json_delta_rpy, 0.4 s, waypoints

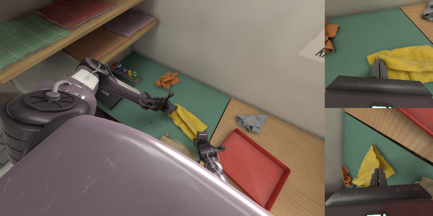R 444 6 72, 58 29 -76, -61 -46 -65, 2. L 540 235 62, 62 -28 -73, -41 -91 0, 2. Base. Head 35 59. Camera 110 40 834, 42 29 -86, 57 -82 0

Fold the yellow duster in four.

{"right": {"position": {"x": -17.0, "y": 2.3, "z": -36.2}, "rotation": {"roll": 3.7, "pitch": 2.8, "yaw": -2.1}, "grip": 0.03}, "left": {"position": {"x": -4.7, "y": 0.4, "z": -25.1}, "rotation": {"roll": 0.1, "pitch": 0.8, "yaw": -3.3}, "grip": 0.03}}
